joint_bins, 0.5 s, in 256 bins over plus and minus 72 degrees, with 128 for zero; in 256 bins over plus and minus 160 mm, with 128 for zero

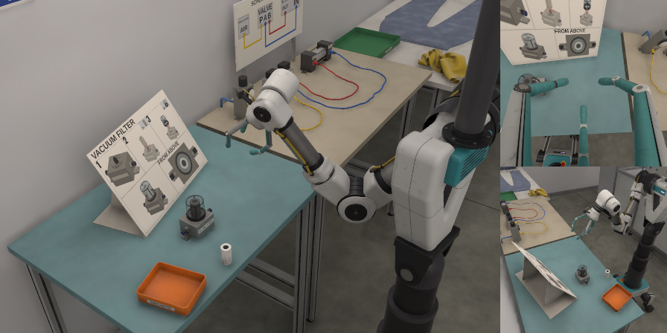R joints 31 -17 -29 109 -22 -115 127, 607 -17 238, 57 -6 -82, -27 -96 -12, 70, tips 0 -41 200, 36 21 200, -36 21 200. Torso joints 477. Camera -331 882 1079, 58 -57 -58, -72 -70 -3

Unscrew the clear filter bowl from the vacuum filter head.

148 132 114 100 171 129 150 102 128 128 128 128 128 128 128 128 128 127
